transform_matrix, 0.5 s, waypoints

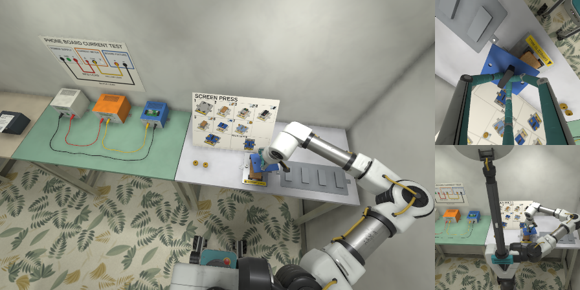R 533 -184 95, 28 3 -96, -21 98 -3, 9, tips 0 -16 199, 4 7 197, -5 7 197. Base. Camera 83 -3 997, 50 5 -87, 10 -100 -1
matrix: -0.937 -0.209 0.280 0.533 -0.208 0.978 0.032 -0.184 -0.280 -0.028 -0.960 0.095; gripper: 0.009; thumb: 0.000 -0.016 0.199; index: 0.004 0.007 0.197; middle: -0.005 0.007 0.197
base: 0.000 0.000 0.000

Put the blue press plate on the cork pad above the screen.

matrix: -0.960 0.044 0.278 0.526 0.036 0.999 -0.033 -0.147 -0.279 -0.022 -0.960 0.077; gripper: 0.008; thumb: 0.000 0.005 0.191; index: -0.011 -0.007 0.188; middle: 0.011 -0.007 0.188
